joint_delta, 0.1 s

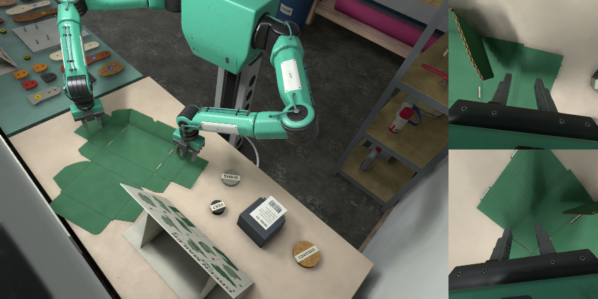R joints 88 44 -111 95 87 -67 -8, 593 -257 49, -2 1 -100, -87 50 2, 40. L joints 87 37 -112 115 77 -69 89, 474 138 52, -1 -1 -100, -13 99 -1, 40. Torso joints 665. Base. Camera 1066 580 987, -58 -29 -76, -55 83 11

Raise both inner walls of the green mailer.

R506518490508507511571500 L498540499495502519454500 T499 B500500500
